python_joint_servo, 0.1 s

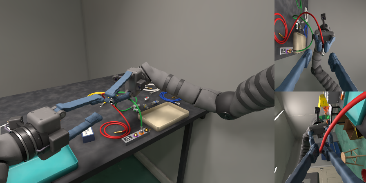R joints 27 31 -9 81 155 -108 44, 532 -178 180, -3 100 -4, 10 -3 -99, 6. L joints 78 29 -106 86 6 44 -55, 528 -108 174, -6 -100 -4, -16 -3 99, 44. Camera 233 183 396, 46 -80 -39, -86 -50 1
right.servo_j([0.473, 0.546, -0.156, 1.419, 2.712, -1.893, 0.773])
right.gripper.move(0.006)
left.servo_j([1.358, 0.504, -1.851, 1.501, 0.110, 0.760, -0.963])
left.gripper.move(0.044)

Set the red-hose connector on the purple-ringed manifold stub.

right.servo_j([0.506, 0.566, -0.164, 1.453, 2.666, -1.975, 0.739])
right.gripper.move(0.000)
left.servo_j([1.363, 0.461, -1.869, 1.412, -0.026, 0.880, -1.084])
